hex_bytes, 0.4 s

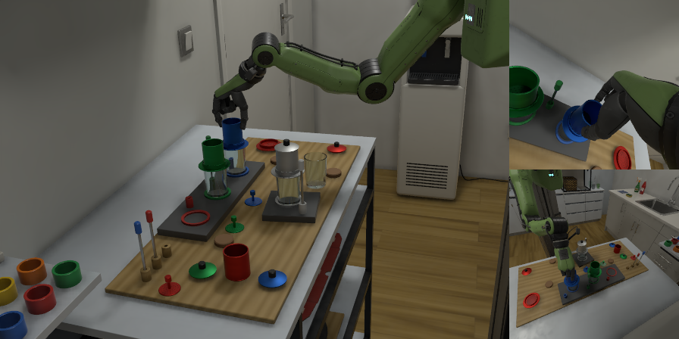R -95 538 1443, 0 100 0, -90 0 44, 31, tips 15 14 125, 15 76 126, 7 45 65, -10 43 57. Base. Camera 709, -3 42 91, 100 6 0

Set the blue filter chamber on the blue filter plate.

7F97F5857800800800B5480379880E7F786280C800800800800800800800800800
